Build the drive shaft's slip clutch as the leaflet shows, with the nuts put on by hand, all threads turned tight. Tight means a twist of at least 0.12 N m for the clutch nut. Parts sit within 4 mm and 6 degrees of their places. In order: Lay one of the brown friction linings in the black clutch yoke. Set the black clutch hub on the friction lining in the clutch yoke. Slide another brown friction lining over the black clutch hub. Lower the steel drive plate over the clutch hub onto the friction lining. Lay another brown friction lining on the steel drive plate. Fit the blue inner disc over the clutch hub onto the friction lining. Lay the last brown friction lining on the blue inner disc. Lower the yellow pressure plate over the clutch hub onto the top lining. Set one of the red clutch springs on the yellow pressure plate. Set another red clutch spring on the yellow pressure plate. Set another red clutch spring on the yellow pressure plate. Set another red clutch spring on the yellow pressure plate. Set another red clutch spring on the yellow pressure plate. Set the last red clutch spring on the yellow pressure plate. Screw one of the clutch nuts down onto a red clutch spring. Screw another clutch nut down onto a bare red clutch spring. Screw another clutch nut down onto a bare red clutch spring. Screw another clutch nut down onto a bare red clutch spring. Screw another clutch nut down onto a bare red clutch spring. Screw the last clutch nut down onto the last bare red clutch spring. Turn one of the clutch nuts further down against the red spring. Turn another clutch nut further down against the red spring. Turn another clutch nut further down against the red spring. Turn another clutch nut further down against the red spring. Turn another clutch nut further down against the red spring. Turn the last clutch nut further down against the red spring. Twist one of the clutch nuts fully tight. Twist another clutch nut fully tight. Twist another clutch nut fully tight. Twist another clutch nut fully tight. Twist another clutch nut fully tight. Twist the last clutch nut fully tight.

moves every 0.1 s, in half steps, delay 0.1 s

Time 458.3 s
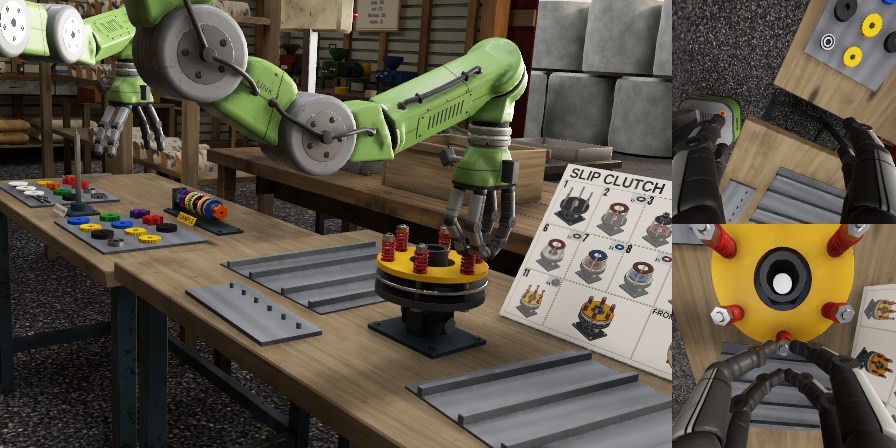C513 R555565514500600500578500562014t519485646i518515647m482506646r482494646e491522475 L392553646500600500546500589126t519574647i518426647m482426646r482574647e377497569

R501498498500492500500t500498499i500501499m500501499r500499499
R498492499500494500500t500495500i500504500m500506500r500494500
R498486499500494500500t500494500i500506499m500511500r500489500
R501472503500490500500t500496501i500505500m500511501r500489501
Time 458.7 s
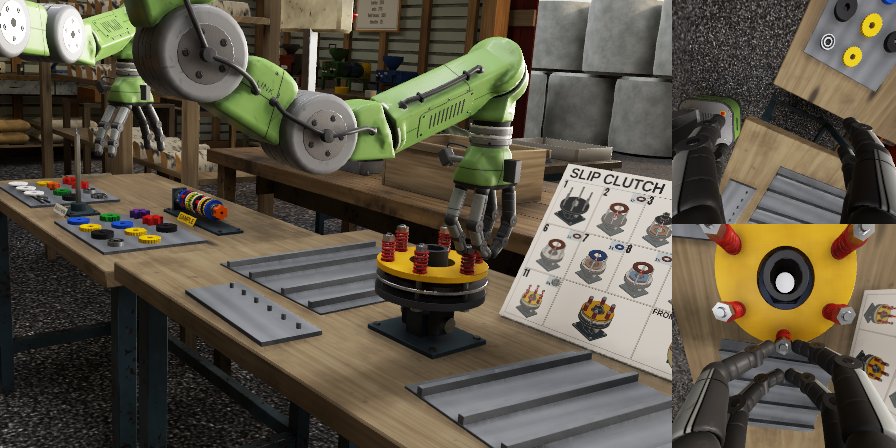C513 R555564514500600500575500566020t519481646i518517646m482510645r482490645e491521475 L392553646500600500546500589126t519574647i518426647m482426646r482574647e377497569

R502460508500480500500t500499501i500501500
R504468521500454500500t500502501
R507488532500430500500
R510498538500420500500
